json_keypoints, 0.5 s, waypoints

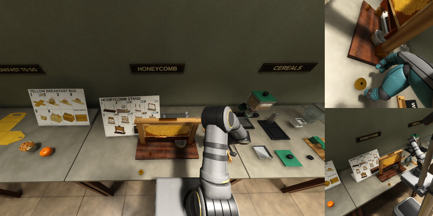R 374 -152 73, 0 0 -100, 49 87 0, 50, tips 12 8 104, 20 71 105, 5 71 105. Base. Head 0 45. Camera 21 158 783, 71 0 -71, 0 -100 0
{"arm": {"points": [374.1, -151.8, 193.3, 356.7, -182.6, 73.4, 391.1, -121.4, 73.2], "thumb": [12.4, 8.1, 104.0], "index": [19.5, 70.8, 105.2], "middle": [5.0, 70.8, 104.8]}, "base": [0.0, 0.0, 0.000], "head": [-0.001, 0.785]}

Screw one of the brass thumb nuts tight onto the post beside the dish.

{"arm": {"points": [372.8, -150.4, 146.2, 355.5, -180.8, 26.3, 389.6, -120.3, 26.2], "thumb": [12.4, 9.9, 104.1], "index": [19.5, 69.4, 105.2], "middle": [5.0, 69.9, 104.8]}, "base": [0.3, -0.8, 0.000], "head": [-0.002, 0.784]}
